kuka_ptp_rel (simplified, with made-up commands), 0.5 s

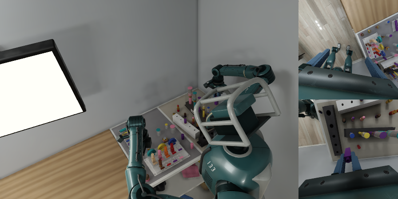R joints 60 138 -86 101 110 -70 -86, 68 -649 241, 0 0 -100, 72 -70 0, 19. L joints 109 7 -85 84 108 -99 80, 415 -38 385, 0 0 -100, 0 -100 0, 110. Torso joints 461. Base. Camera 156 614 1253, 22 -75 -62, -98 -18 -13

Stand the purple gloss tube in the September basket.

R: PTP_REL {A1 -10.47, A2 -0.03, A3 12.32, A4 16.49, A5 2.09, A6 4.39, A7 48.05}
R: GRIP(14.8)
